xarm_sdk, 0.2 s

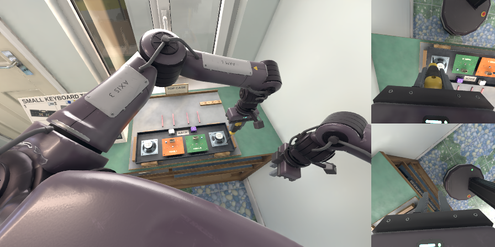R 403 -231 177, 0 1 -100, -100 0 0, 25. L 527 -52 201, 0 0 -100, -52 85 0, 31. Base. Head 22 55. Camera 124 24 732, 53 22 -82, 37 -93 0
right.set_servo_cartesian([403.3, -230.9, 176.6, -179.8, 0.4, -90.0])
right.set_gripper_position(193)
left.set_servo_cartesian([526.9, -51.5, 200.6, -179.9, -0.1, -148.6])
left.set_gripper_position(242)
base.move(0.0, 0.0, 0.0)
head.move(21.9, 55.0)

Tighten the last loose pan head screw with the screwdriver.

right.set_servo_cartesian([403.4, -230.7, 176.4, -179.8, 0.4, -90.0])
left.set_servo_cartesian([527.5, -51.9, 200.9, -180.1, -0.1, -122.0])
left.set_gripper_position(4)
base.move(0.1, 0.0, 0.0)
